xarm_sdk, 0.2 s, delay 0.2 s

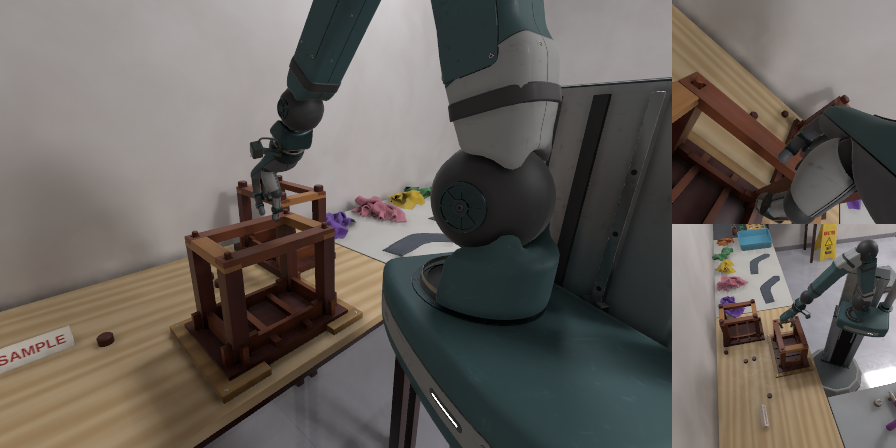R 280 -392 1064, 0 0 -100, 45 -89 0, 26, tips 15 19 124, 16 75 125, 7 44 74. Base. Camera 290 280 1267, -21 -92 -33, -97 23 0
arm.set_servo_cartesian([279.7, -392.5, 1063.7, 180.0, 0.0, 26.9])
arm.set_gripper_position(227)
arm.move_thumb(14.9, 18.8, 124.1)
arm.move_index(15.5, 74.9, 125.3)
arm.move_middle(6.6, 44.0, 74.0)
base.move(0.0, 0.0, 0.0)

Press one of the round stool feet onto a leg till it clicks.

arm.set_servo_cartesian([276.8, -392.6, 1064.3, 179.9, -0.1, 26.8])
arm.set_gripper_position(226)
arm.move_thumb(15.0, 18.8, 124.1)
arm.move_index(15.5, 75.0, 125.3)
arm.move_middle(6.6, 43.6, 74.3)
base.move(17.6, 0.0, 0.0)
